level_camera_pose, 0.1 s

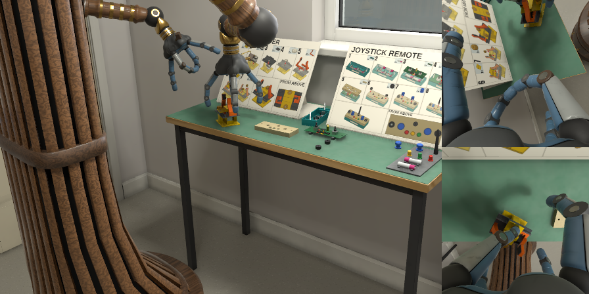R 17 546 1827, 0 100 0, 4 0 -100, 74, tips 0 1 178, 95 1 179, 0 95 179, -94 0 179. L -128 481 2054, 57 79 -23, -38 0 -92, 0, tips 0 8 162, 131 0 169, 0 -8 162, -131 0 169. Base. Camera 629, -2 37 93, 100 6 0
R504637707500600500504500400074t500500500i500500500m500500500r500500500 L468620764557579477462500408000t500500500i500500500m500500500r500500500 B500500500

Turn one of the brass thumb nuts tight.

R504639707500600500485500401075t500499500m500499501 Lt500498499m500503498
